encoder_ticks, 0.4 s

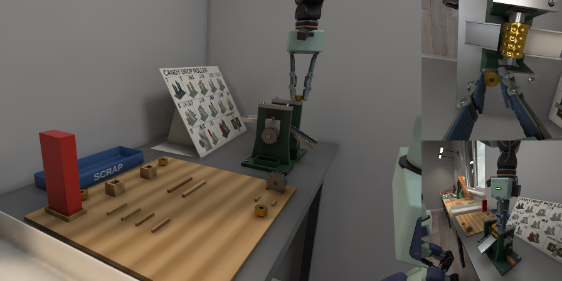R joints 55 27 7 89 -3 65 -160, 366 -395 205, -1 1 -100, 92 39 0, 23. Torso joints 326. Base. Camera 150 548 312, 47 -84 -28, -87 -49 3
2671,2352,2127,3066,2009,2783,231,23,326,0,0,2048

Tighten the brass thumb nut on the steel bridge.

2636,2351,2077,3068,2037,2780,463,12,326,0,0,2048
